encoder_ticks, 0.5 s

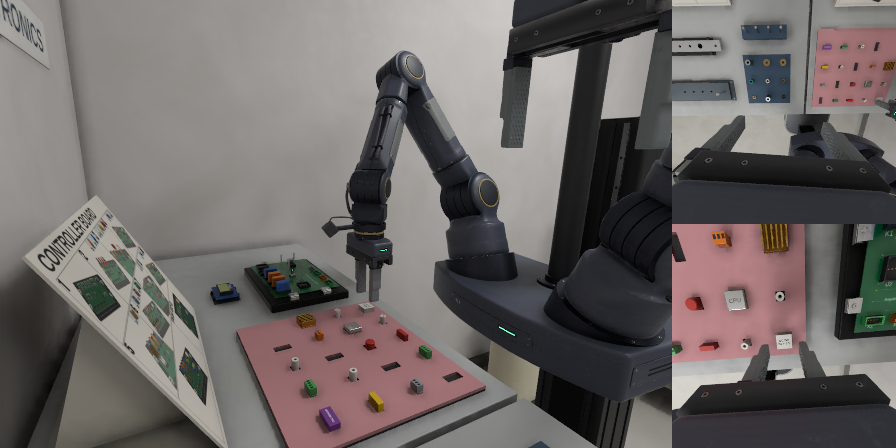R joints -9 30 6 121 -36 40 39, 370 -135 43, 0 0 -100, 11 -99 0, 42. L joints -11 4 -4 81 -20 98 4, 392 290 358, 0 0 -100, 0 -100 0, 110. Torso joints 530. Base. Camera 686 510 347, -35 -91 -21, -94 35 1
1943,2388,2114,3430,1637,2501,2487,42,1926,2091,2002,2964,1822,3160,2098,110,530,0,0,2048

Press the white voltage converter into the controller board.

1937,2435,2086,3435,1603,2448,2515,42,1926,2091,2002,2964,1822,3160,2098,110,530,0,0,2048
